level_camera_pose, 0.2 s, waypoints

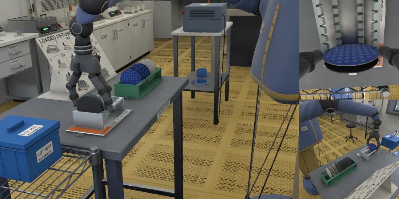R -227 417 1148, 0 100 1, 88 1 -48, 116, tips 0 -57 177, 15 60 179, -15 103 172. Base. Camera 505, -1 34 94, 100 4 0
R443604537500600501588501452116t500500500i500500500m500500500 B500500500

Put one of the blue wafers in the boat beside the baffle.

R443605537499600501588501452101t500503500i500495500
